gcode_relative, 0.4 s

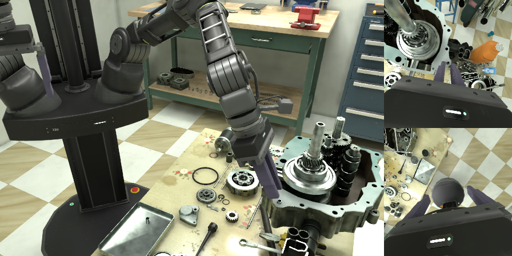R 391 -91 1120, 0 0 -100, 0 -100 0, 110. L 686 394 956, 30 32 -90, 73 -68 0, 18. Camera 1110 82 1421, -81 25 -53, 31 95 -1

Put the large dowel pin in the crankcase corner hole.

T2 G91 G1 X-57.2 Y-61.0 Z0.7 A0.1 B-0.2 C-0.1 S30.1
